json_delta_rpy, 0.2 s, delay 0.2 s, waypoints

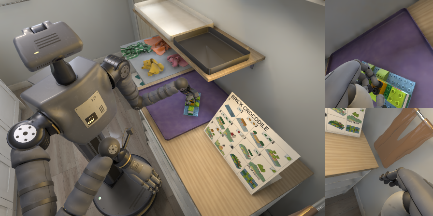R 418 -76 233, 0 0 -100, 99 15 0, 96, tips 15 -12 123, 21 106 124, 4 106 125, -13 107 122, -28 104 102. L 335 514 81, -5 -11 -99, -27 -95 12, 10, tips 17 -29 106, 18 -64 106, 6 -43 74, -10 -40 66, -22 -39 59. Base. Camera 676 -266 976, -40 54 -74, 85 53 -7

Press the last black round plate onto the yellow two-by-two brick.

{"right": {"position": {"x": 0.7, "y": 1.5, "z": 0.0}}, "left": {"position": {"x": -0.3, "y": -1.4, "z": 11.9}, "rotation": {"roll": -0.8, "pitch": 0.6, "yaw": -0.2}, "grip": 0.11, "thumb": {"thumb_x": 0.0, "thumb_y": 0.1, "thumb_z": 0.0}, "index": {"index_x": -1.1, "index_y": -2.0, "index_z": 3.5}, "middle": {"middle_x": -0.3, "middle_y": 0.1, "middle_z": 0.5}, "ring": {"ring_x": 0.0, "ring_y": 0.0, "ring_z": 0.6}, "little": {"little_x": 0.2, "little_y": 0.0, "little_z": 0.0}}, "base": {"forward": -0.1, "left": 0.0, "turn_left": 0.0}}
